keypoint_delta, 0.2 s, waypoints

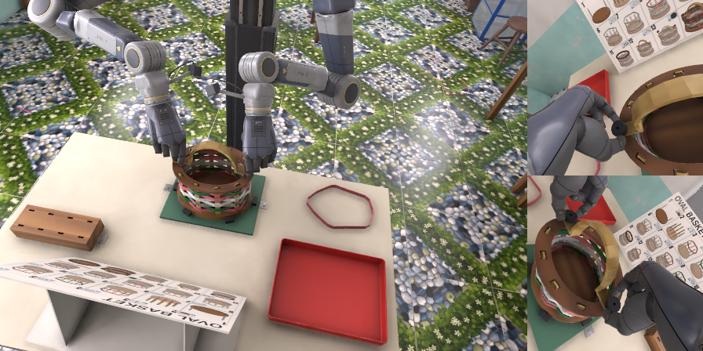R -165 663 597, -1 100 0, 43 1 -90, 9, tips 16 30 124, 15 64 124, 7 43 66, -10 40 59, -21 40 54. L 16 661 564, -1 100 0, -8 -1 100, 10, tips 13 -28 124, 16 -63 124, 6 -44 68, -9 -40 60, -21 -40 54. Base. Camera 813, 6 77 63, 100 -7 0

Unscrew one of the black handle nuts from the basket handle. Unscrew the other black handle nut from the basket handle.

R499500499500500488503499511t500512496i502489497m500500498r500501498l500501498 L499500500496501487506501511t505488497i501508498m500500498r500500499l500500498 B500500500
